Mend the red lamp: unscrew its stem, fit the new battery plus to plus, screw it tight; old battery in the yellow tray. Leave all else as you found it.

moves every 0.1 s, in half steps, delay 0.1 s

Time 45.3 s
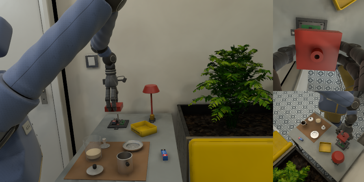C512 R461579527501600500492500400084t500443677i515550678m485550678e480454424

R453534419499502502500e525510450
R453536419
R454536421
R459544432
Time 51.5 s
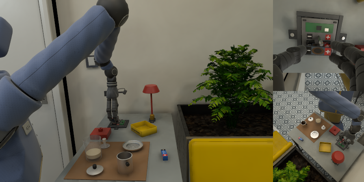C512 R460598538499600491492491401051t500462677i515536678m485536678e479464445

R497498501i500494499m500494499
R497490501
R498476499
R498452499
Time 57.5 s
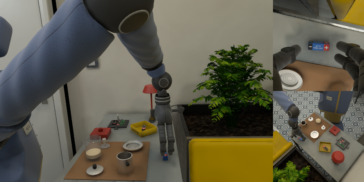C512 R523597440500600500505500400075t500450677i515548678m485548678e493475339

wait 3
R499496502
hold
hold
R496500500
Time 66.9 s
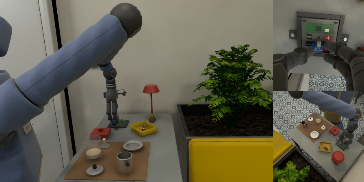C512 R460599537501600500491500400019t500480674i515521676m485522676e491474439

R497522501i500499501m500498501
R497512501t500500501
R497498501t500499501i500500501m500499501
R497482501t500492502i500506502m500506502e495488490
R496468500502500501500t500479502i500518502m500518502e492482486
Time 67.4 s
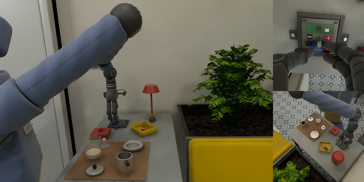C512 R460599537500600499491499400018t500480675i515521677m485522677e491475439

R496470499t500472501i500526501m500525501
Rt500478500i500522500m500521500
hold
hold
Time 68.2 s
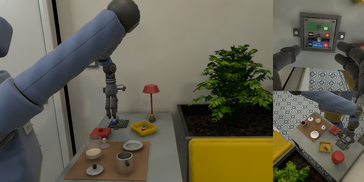C512 R460592537500600500491500400076t500450676i515549678m485549678e489470435

R473496430
R465500410
R460502402i500502500e519492432
R461502403e514492433
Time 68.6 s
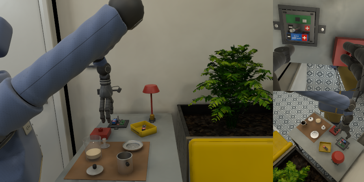C512 R454591520501600501491501400105t500435676i515563678m485563678e492468424

R463500410
R469502422
R478510449
R487516476
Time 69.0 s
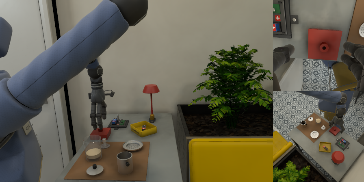C512 R447591503501600501491501400105t500435676i515564678m485563678e495467410

R494512493
hold
hold
hold
R498508499
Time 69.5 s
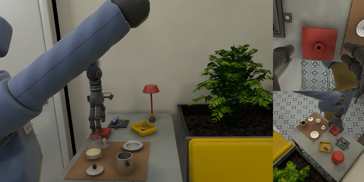C512 R446594499500600500491500400105t500435676i515564678m485563678e496468409

R499520497500502500500
R498534499
R497544501e515524518
R496538500
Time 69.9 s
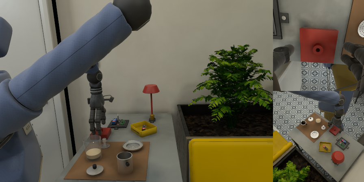C512 R446597499500600500490500400105t500435676i515564678m485563678e498471411

R497524501t500506500i500496500m500496500
R498512499t500514500i500489500m500488500
R498502499500498500500t500512500i500489500m500488500
Ri500490500m500495500
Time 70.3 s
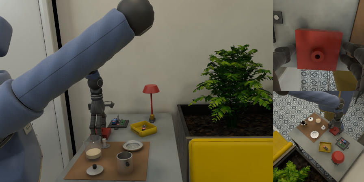C512 R446605499500600500490500400096t500441676i515560678m485559678e500474414

Rt500493500i500501500
Rt500499501i500497500m500496500
Rt500507500i500493500m500491500
Rt500515499i500486499m500486499
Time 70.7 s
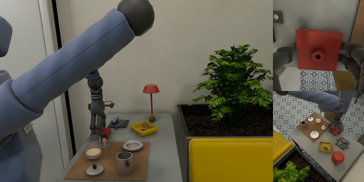C512 R446605499500600500491500400090t500442677i515555678m485554678e500474413

Rt500514499m500487499
R497486501t500515499i500486499m500485499
R497472501t500516499
R499450504
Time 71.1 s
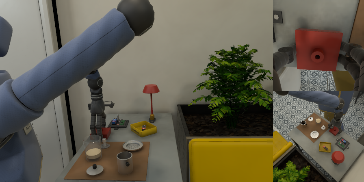C512 R446604499500600500491500400084t500444677i515551678m485551678e499474413

R501434509
R512430530e474464488
R527440555
R537452573
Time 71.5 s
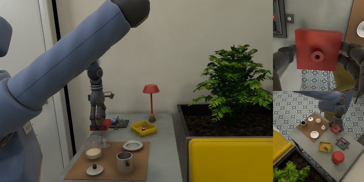C512 R448591501500600500491500400084t500444677i515551678m485551678e495467409

R540460581
R542464584
R540464581e476488547
R540468581e475490550
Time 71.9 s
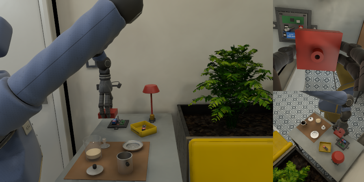C512 R457582518499600500491499400084t500444677i515551678m485551678e491464418

R539476580e478498554
R531504560
R517534536
R507554515
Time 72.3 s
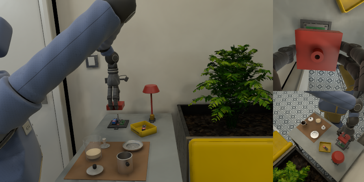C512 R465579535499600499491499400084t500444677i515551678m485551678e486463429

R500556506
R496548500
R496536500
R496520499
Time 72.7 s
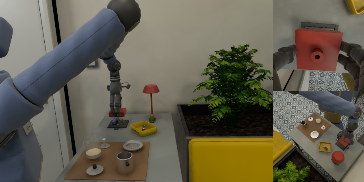C512 R466590537500600500491500400084t500444677i515551678m485551678e490470433

hold
R497498501
hold
hold
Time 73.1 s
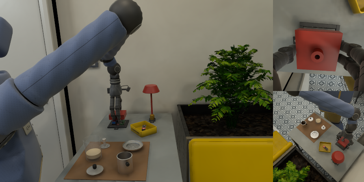C512 R466593537500600500491500400084t500444677i515551678m485551678e491472434

hold
R498498499
R497498497
R497500497
R498502499
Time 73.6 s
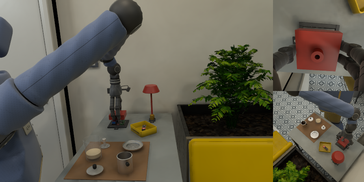C512 R466593536500600500491500400084t500444677i515551678m485551678e491472433

R499506502
R497508501
R497506501
hold
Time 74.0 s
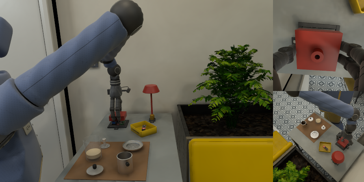C512 R466595536500600500491500400084t500444677i515551678m485551678e492473434

hold
hold
R497508501
R497520501e506512507
R497526501e507514509
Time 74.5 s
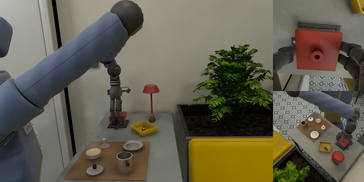C512 R466596536500600500491500400084t500444677i515551678m485551678e492473434

R497522501e508516507
R497518501e507514505
R497512501e508512503
R497506501e505508504
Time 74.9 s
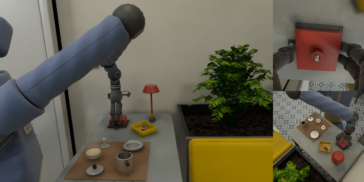C512 R466601536500600500491500400084t500444677i515551678m485551678e493476435

Rt500512499i500490499m500490499e502504501
R497498501500498500500t500504500i500497500m500496500
Rt500499500i500501500m500501500
Rt500498500i500502500m500502500
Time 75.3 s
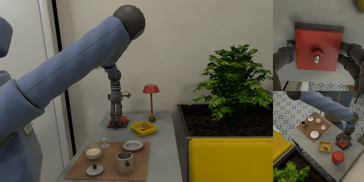C512 R466603536500600500491500400085t500444677i515551678m485551678e493476436

Rt500497500i500503500m500503500
Rt500496500i500504500m500504500
Rt500490500i500512500m500513500
Rt500493500
Rm500508500
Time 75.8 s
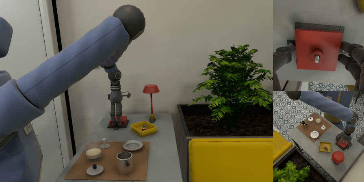C512 R466602536500600500492500400097t500437677i515557678m485557678e493476436

hold
hold
R497488501
R497474501
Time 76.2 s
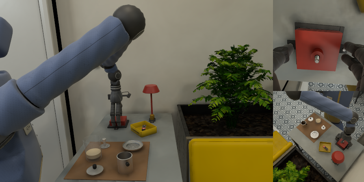C512 R466602536500600500492500400109t500433677i515565678m485565678e493476436

R497448501
R498418499
R502400501500496500500e470446476
R508396503500492500500
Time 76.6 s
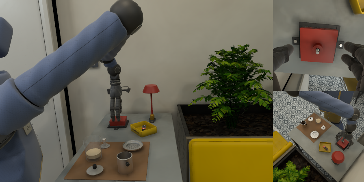C512 R466592536500600500492500400109t500433677i515565678m485565678e491471433

R523400506498482499500t500497500i500504500m500503500
R545408510498468499500
R561418514498458499500
R571426516500452500500e457456501
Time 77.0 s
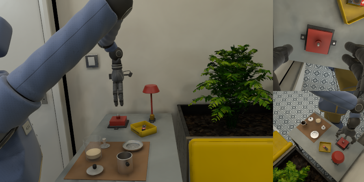C512 R472570537500600500507500400113t500431677i515568678m485567678e483459428

R575430515500446500500
R580434515499442497500
R581438517499442497500
R581440517501442498500
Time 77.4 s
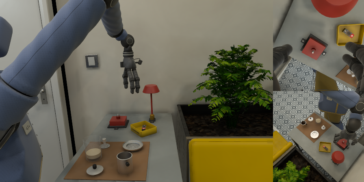C512 R489555540499600500545500411115t500431677i515569678m485568678e473449429

R583442518501440496500
R584444516500440496500
R571472516499448497500
R557514513501458498500
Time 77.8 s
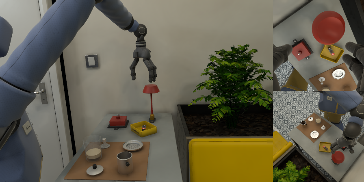C512 R508542544499600500580500440115t500431677i515569678m485568678e462444437

R538540508501472498500
R516540504501488498500
R500526500
hold
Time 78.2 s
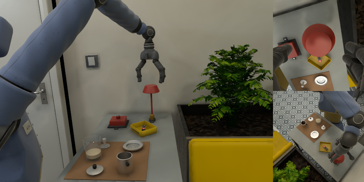C512 R517548546499600500591501459115t500430677i515569678m485568678e462447442

R496500500
hold
hold
hold
hold
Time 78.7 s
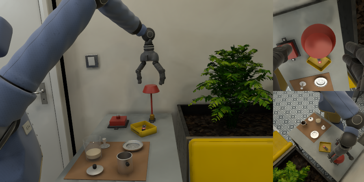C512 R517549546500600500591500458115t500430677i515569678m485568678e463447441

hold
R497498503
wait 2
R496500500
R495508502
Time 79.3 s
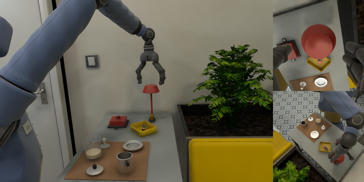C512 R517549546500600500591500458115t500430677i515569678m485568678e463447441

R496522505
R496542505
R494560504
R497566503
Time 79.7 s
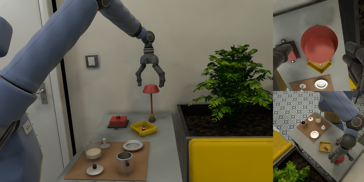C512 R517555547500600500591500458115t500430677i515569678m485568678e466450442

R497564501t500506500i500497500m500497500
R496548499t500514500i500489500m500489500
R498530499i500489500
R497512501i500489500m500489500
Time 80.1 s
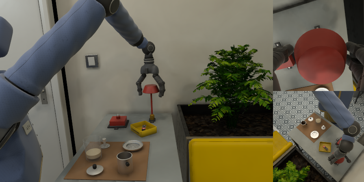C512 R516569547500600500591500459106t500436677i515565678m485564678e472455442

R496502500500498500500i500489500m500489500
Rt500502500i500488500m500489500
Rt500504500i500495500m500495500
Rt500507500i500495500m500495500
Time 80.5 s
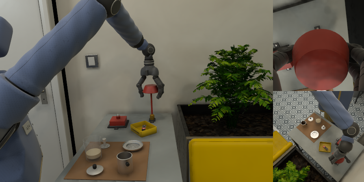C512 R516570547500600500591500459084t500444677i515551678m485550678e473456442

Rt500501500m500497500
R497496501t500507500i500491499m500491499
R497484501t500514499i500485498m500485498
R497470501t500518498i500486498m500485498
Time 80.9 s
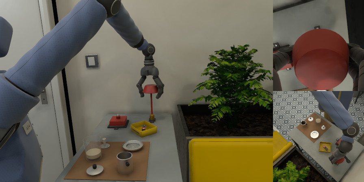C512 R516570547500600500591500459079t500446677i515547678m485548678e473456442

R497452501t500522497i500484498m500483498
R494440500500498500500
R474442497500490500500t500518498
R450452492500482500500t500515499i500487499m500486499
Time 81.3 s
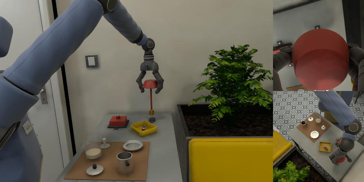C512 R516561547500600500592500460072t500449676i515544677m485545677e469452441

R426462487499474497500t500513499i500488499m500487499
R408470483498466499500t500512499i500489499m500488499
R400474482500462500500t500511499
R400476482500462500500i500490500m500489500
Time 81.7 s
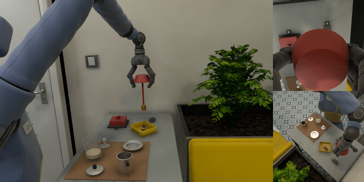C512 R502553544501600500598499478073t500449676i515544677m485545677e461443436

R401476480499462502500
R400474482499462502500
R402476483499464502500
R408484483497466501500
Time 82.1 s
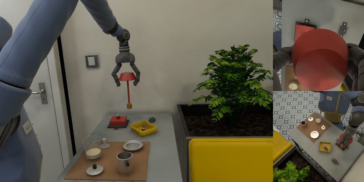C512 R483549540501600500600499503074t500448676i515544678m485545678e452434427

R433506490497474501500
R459528496499484502500
R483536500
R494530500
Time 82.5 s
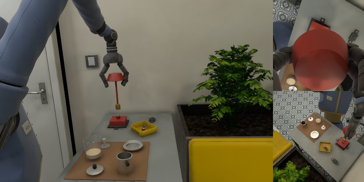C512 R466550537502600500596499526074t500448676i515544678m485545678e448431425

R497516501500500500500
hold
hold
hold
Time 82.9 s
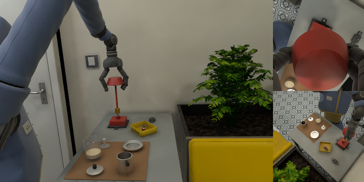C512 R465554537501600500596499527074t500448676i515544678m485545678e450432425

R497500501
R497502501
R497504501
R497506501
